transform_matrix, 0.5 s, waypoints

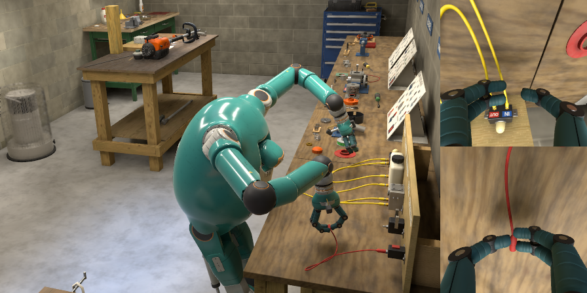R 406 -232 48, 16 0 -99, -94 -31 -16, 3, tips 0 -12 129, 12 7 130, -12 9 130. L 444 351 106, 41 11 -91, -3 99 10, 21, tips 0 19 130, 12 -18 131, -12 -19 130. Base. Camera 526 -1688 954, -30 87 -38, 95 31 -3
right matrix: 0.309 -0.937 0.164 0.406 -0.949 -0.314 -0.003 -0.232 0.054 -0.155 -0.986 0.048; gripper: 0.003; thumb: 0.000 -0.012 0.129; index: 0.012 0.007 0.130; middle: -0.012 0.009 0.130
left matrix: -0.911 -0.033 0.412 0.444 0.012 0.994 0.106 0.351 -0.413 0.102 -0.905 0.106; gripper: 0.021; thumb: 0.000 0.019 0.130; index: 0.012 -0.018 0.131; middle: -0.012 -0.019 0.130
base: 0.000 0.000 0.000

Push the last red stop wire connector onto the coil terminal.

right matrix: -0.295 -0.912 0.283 0.433 -0.950 0.311 0.012 -0.221 -0.099 -0.266 -0.959 0.073; gripper: 0.000; thumb: 0.000 0.001 0.121; index: 0.012 -0.003 0.124; middle: -0.012 -0.002 0.124
left matrix: -0.911 -0.033 0.410 0.444 0.013 0.994 0.109 0.350 -0.411 0.105 -0.905 0.106; index: 0.012 -0.019 0.131; middle: -0.012 -0.019 0.131
